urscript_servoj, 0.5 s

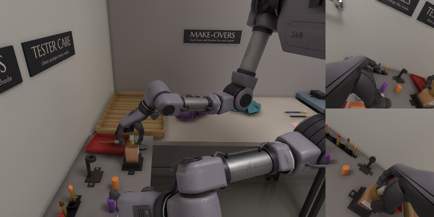R joints 10 -3 89 -18 -65 26, 541 -294 111, 0 0 -100, 92 -40 0, 45, tips 15 17 124, 23 76 126, 5 77 125, -11 41 65, -27 38 59. L joints 28 -11 63 46 -57 -1, 617 -21 145, -12 -81 -57, -99 15 0, 46, tips 15 -4 124, 24 -88 126, 5 -43 74, -11 -40 66, -27 -38 59. Torso joints 639. Base. Camera 708 368 574, -37 -82 -43, -91 40 2
servoj([0.1813, -0.0475, 1.5507, -0.3179, -1.1403, 0.4473]) # right
rq_move(136) # right
set_thumb([0.015, 0.017, 0.124]) # right
set_index([0.023, 0.076, 0.126]) # right
set_middle([0.005, 0.077, 0.125]) # right
set_ring([-0.011, 0.041, 0.065]) # right
set_little([-0.027, 0.038, 0.059]) # right
servoj([0.4940, -0.1909, 1.0957, 0.8011, -0.9907, -0.0146]) # left
rq_move(132) # left
set_thumb([0.015, -0.004, 0.124]) # left
set_index([0.024, -0.088, 0.126]) # left
set_middle([0.005, -0.043, 0.074]) # left
set_ring([-0.011, -0.040, 0.066]) # left
set_little([-0.027, -0.038, 0.059]) # left
set_torso([0.639])
set_base([0.000, 0.000, 0.0000])

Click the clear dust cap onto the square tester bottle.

servoj([0.1759, 0.0441, 1.6962, -0.0105, -1.2235, 0.0937]) # right
set_ring([-0.011, 0.040, 0.066]) # right
set_little([-0.027, 0.038, 0.060]) # right
servoj([0.4940, -0.1915, 1.0953, 0.8012, -0.9897, -0.0148]) # left
rq_move(131) # left
set_middle([0.005, -0.043, 0.073]) # left
set_base([0.000, 0.000, 0.0002])
